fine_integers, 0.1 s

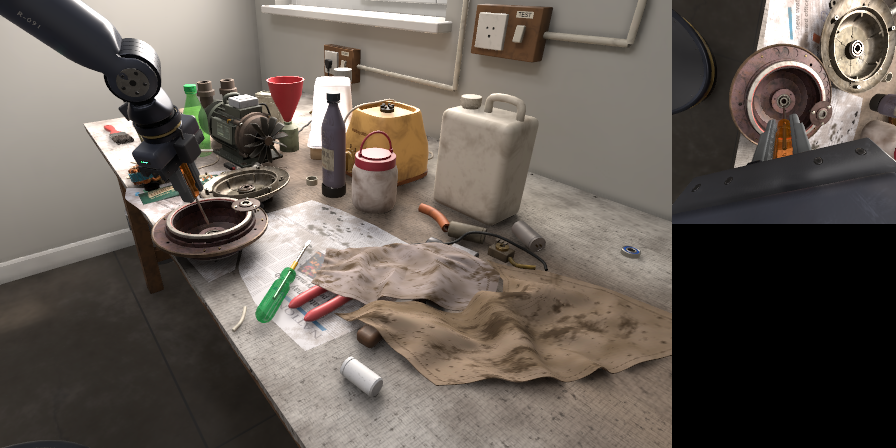R 545 11 138, 26 17 -95, 79 52 31, 19. Base. Camera 356 -702 461, 50 71 -49, 82 -57 0
54529,1102,13751,14019,26085,4160,1908,0,0,0

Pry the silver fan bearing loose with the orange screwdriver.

54563,1115,13437,14034,26075,4173,0,1,0,4
